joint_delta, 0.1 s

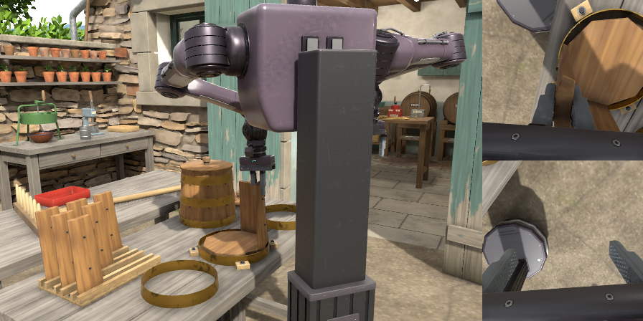R joints 116 82 -129 101 -76 1 -69, 404 -457 322, 0 1 -100, -5 -100 -1, 110. L joints 79 10 -106 90 -71 -5 129, 383 -21 227, -10 -3 -99, 65 75 -9, 16. Torso joints 920. Base. Camera -846 451 594, 93 -31 -19, -32 -95 -1

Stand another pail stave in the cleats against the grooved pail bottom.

L495498497494505496497484 B500500500
